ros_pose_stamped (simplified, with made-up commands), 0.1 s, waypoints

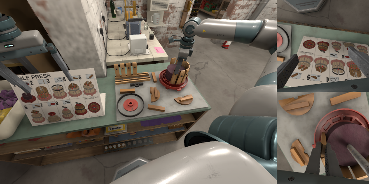R 507 -503 175, 0 0 -100, 69 -72 0, 11. L 520 143 335, 0 0 -100, 0 100 0, 128. Base. Camera 124 -35 610, 58 -28 -76, -44 -90 0
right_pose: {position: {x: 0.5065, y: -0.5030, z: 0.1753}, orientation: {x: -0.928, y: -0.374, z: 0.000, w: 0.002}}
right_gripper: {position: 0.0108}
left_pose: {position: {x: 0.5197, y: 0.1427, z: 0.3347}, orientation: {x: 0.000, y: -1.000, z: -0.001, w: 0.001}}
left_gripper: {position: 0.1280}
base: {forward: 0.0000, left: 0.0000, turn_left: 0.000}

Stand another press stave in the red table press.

right_pose: {position: {x: 0.5067, y: -0.5034, z: 0.1713}, orientation: {x: -0.925, y: -0.380, z: 0.000, w: 0.003}}
right_gripper: {position: 0.0000}
left_pose: {position: {x: 0.5197, y: 0.1430, z: 0.3344}, orientation: {x: 0.000, y: -1.000, z: 0.000, w: 0.001}}
base: {forward: 0.0000, left: 0.0002, turn_left: 0.000}
